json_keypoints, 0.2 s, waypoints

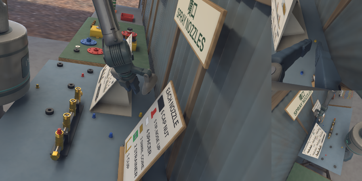R 600 -218 992, 47 43 -77, 74 -67 8, 17. Base. Camera 317 -1025 1460, 29 83 -48, 96 -24 16
{"arm": {"points": [543.2, -269.4, 1083.9, 586.3, -205.4, 990.2, 613.2, -229.9, 992.9]}, "base": [0.0, 0.0, 0.000]}

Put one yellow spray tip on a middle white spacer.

{"arm": {"points": [578.8, -257.8, 1074.6, 619.8, -194.0, 979.8, 647.7, -217.3, 983.3]}}
